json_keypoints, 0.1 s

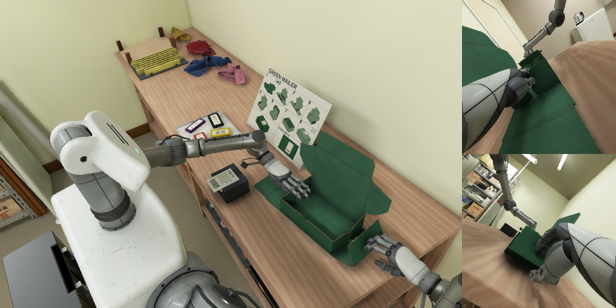R 619 -235 55, 4 75 -66, 3 66 75, 45, tips 14 20 134, 25 81 136, 6 82 135, -11 82 132. L 618 150 3, -2 -42 -91, -5 91 -42, 41, tips 30 -104 102, 28 -156 104, 5 -166 110, -20 -156 106. Base. Camera 47 -455 1016, 37 64 -68, 79 -60 -13
{"right": {"points": [614.2, -325.4, 134.2, 617.5, -256.4, 30.8, 619.6, -213.6, 80.2], "thumb": [13.5, 19.8, 134.1], "index": [24.8, 80.7, 135.7], "middle": [6.4, 82.0, 135.3], "ring": [-11.4, 82.0, 131.8]}, "left": {"points": [620.7, 200.7, 112.3, 616.3, 178.1, -9.3, 619.2, 122.9, 16.1], "thumb": [30.2, -103.9, 102.0], "index": [28.0, -155.9, 103.9], "middle": [4.9, -165.9, 110.1], "ring": [-20.2, -155.6, 105.6]}, "base": [0.0, 0.0, 0.000]}

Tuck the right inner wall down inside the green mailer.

{"right": {"points": [616.4, -304.8, 137.2, 619.6, -230.2, 37.6, 621.7, -189.9, 89.8], "thumb": [14.0, 20.2, 134.2], "index": [24.9, 81.4, 135.8], "middle": [6.4, 81.8, 135.3], "ring": [-11.4, 82.1, 131.8]}, "left": {"points": [621.3, 197.3, 99.2, 613.8, 173.3, -20.4, 616.5, 130.6, -3.1], "thumb": [30.2, -104.8, 100.5], "index": [34.0, -149.3, 108.9], "middle": [5.0, -166.0, 110.0], "ring": [-25.8, -147.1, 114.1]}}
